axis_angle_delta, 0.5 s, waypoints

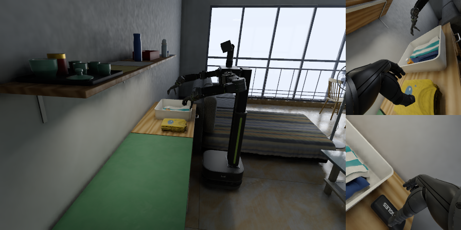R 641 -234 936, 3 1 -100, 99 16 3, 79, tips 12 -6 104, 18 85 106, 3 85 105, -10 86 102, -24 85 87. L 397 398 1002, 18 -18 -97, -69 68 -25, 52, tips 12 -7 104, 18 -72 105, 3 -72 105, -11 -71 102, -24 -74 91. Base. Camera 279 1964 1500, 15 -93 -35, -99 -16 2

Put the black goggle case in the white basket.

right position: 1.4 -3.1 -9.8; rotation: -0.05 0.08 -1.00 8.7; gripper: 7.9; thumb: 0.0 -0.1 0.0; index: 0.0 0.0 0.0; middle: 0.0 0.0 0.0; ring: 0.0 0.0 0.0; little: 0.0 0.0 0.0
left position: 0.0 0.0 0.0; gripper: 5.3; thumb: 0.0 0.0 0.0; index: 0.0 0.0 0.0; middle: 0.0 0.0 0.0; ring: 0.0 0.0 0.0; little: 0.0 0.0 0.0
base: 0.0 0.0 0.0
